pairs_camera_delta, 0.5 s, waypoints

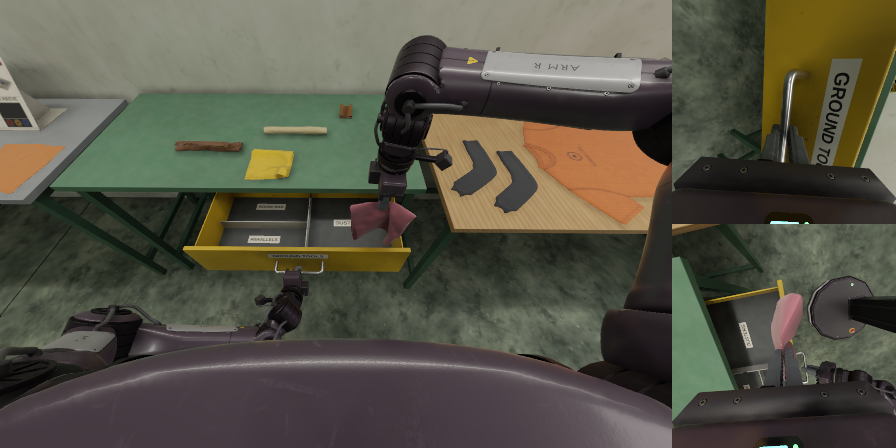R 113 -50 540, 0 55 83, -10 83 -55, 3. L -128 164 767, 0 -32 95, 0 -95 -32, 12. Base. Head 0 56. Camera 1493, 0 -55 -83

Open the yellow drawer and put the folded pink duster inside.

R: position x=+0 y=+0 z=-1 grip=-3 | L: position x=+0 y=+15 z=-10 rotation rx=-0.3 ry=-0.1 rz=+0.1 grip=-5 | base forward=+0 left=+0 turn_left=+0.0
